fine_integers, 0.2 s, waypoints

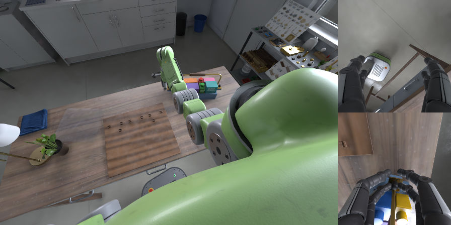R 629 -322 86, 0 0 -100, 97 -23 0, 12, tips 18 -14 147, 18 14 146, -18 14 146, -18 -15 147. L 64 597 124, 0 0 -100, 89 45 0, 126, tips 18 74 147, 18 -74 147, -18 -74 147, -18 74 147. Base. Head -30 60. Camera 91 -33 782, 43 -25 -87, -50 -87 0
62907,-32224,8642,24600,19486,-56,1180,1836,-1400,14671,1842,1380,14650,-1842,1417,14612,-1842,-1473,14688,6374,59691,12440,16475,26749,3,12610,1842,7400,14657,1842,-7407,14654,-1842,-7407,14654,-1842,7408,14654,0,0,0,-5230,10468

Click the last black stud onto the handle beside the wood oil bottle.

62884,-32216,8575,24604,19489,-53,1213,1836,-1399,14679,1842,1407,14660,-1842,840,14392,-1842,-904,14506,6365,59707,12429,16471,26740,4,12610,1842,7400,14657,1842,-7408,14653,-1842,-7408,14653,-1842,7408,14653,-14,18,0,-5227,10463
